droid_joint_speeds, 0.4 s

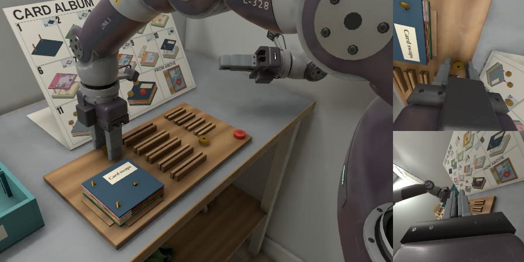R joints 32 15 79 81 -67 -88 -131, 463 -198 149, 82 57 0, 41 -59 -70, 8. L joints -11 56 19 54 -1 50 90, 578 93 29, 0 1 -100, 98 -18 0, 40. Torso joints 683. Base. Camera 190 455 450, 37 -72 -59, -87 -50 7

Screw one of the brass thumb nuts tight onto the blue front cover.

[0.00, 0.00, 0.00, 0.00, 0.00, 0.00, 0.00, 0.91, 0.00, -0.02, 0.01, 0.02, 0.02, -0.02, -0.02, 1.00, 0.000, 0.000, 0.000, 0.000]
